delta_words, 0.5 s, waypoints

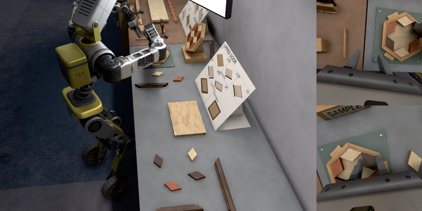R 18 1006 1549, 33 94 4, 11 0 -99, 37. L -128 954 1744, 42 91 -1, -3 1 -100, 51. Base. Camera 1897, 0 69 73, 100 0 0

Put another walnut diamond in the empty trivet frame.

R left 3 down 8 near 1 tipaway 1 tipright 7 close 10 B500500500
